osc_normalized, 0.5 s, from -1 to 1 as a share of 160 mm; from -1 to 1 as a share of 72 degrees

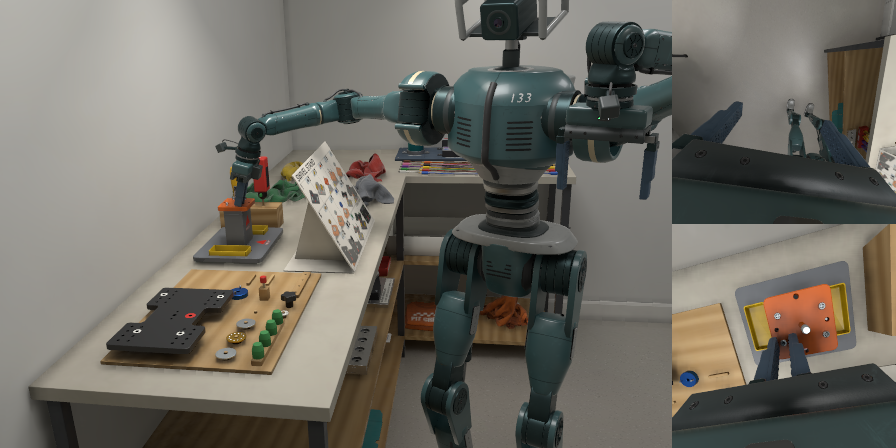R 222 -702 157, 11 -23 -97, -90 -44 0, 15. L 476 325 392, 0 0 -100, 0 -100 0, 110. Base. Camera 1488 565 673, -76 -56 -32, -58 81 -4

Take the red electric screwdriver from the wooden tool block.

[-0.125, -0.051, 0.335, 0.003, 0.000, 0.000, 0.02, 0.000, 0.000, 0.000, 0.000, 0.000, 0.000, -1.00, 0.000, 0.000, 0.000]
